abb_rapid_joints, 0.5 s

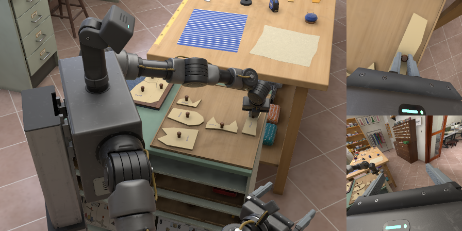R joints -9 56 64 136 -67 9 -86, 424 -439 1248, 88 46 -14, 47 -88 1, 110. L joints 69 3 -44 8 -36 -61 -64, 736 311 836, 17 38 -91, 90 -43 0, 17. Torso joints 789. Base. Camera -38 -1000 2087, 22 73 -65, 96 -30 0
T_ROB_R: MoveAbsJ [-9.1,56.1,63.7,136.0,-67.0,8.6,-86.3], vmax, fine, tool0;
T_ROB_R: g_MoveTo 110.0;
T_ROB_L: MoveAbsJ [68.6,3.1,-43.6,8.3,-36.3,-60.9,-64.2], vmax, fine, tool0;
T_ROB_L: g_MoveTo 16.8;
Set_torso [788.8];
Set_base [0.0,0.0,0.0];

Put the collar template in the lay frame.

T_ROB_R: MoveAbsJ [-9.1,56.2,63.7,136.0,-67.0,8.6,-86.2], vmax, fine, tool0;
T_ROB_L: MoveAbsJ [70.3,6.9,-43.9,18.1,-53.2,-66.1,-49.6], vmax, fine, tool0;
T_ROB_L: g_MoveTo 0.4;
